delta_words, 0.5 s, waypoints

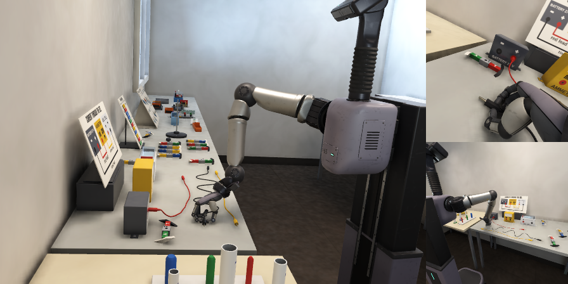R 5 570 1225, 0 91 -42, -100 1 2, 4, tips 15 27 90, 15 50 92, 5 37 62, -8 34 55. Base. Camera 568, 1 23 97, 100 -6 0

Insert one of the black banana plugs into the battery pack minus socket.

R right 0 close 4t501511494i502488493m500500497r500500498 B500500500
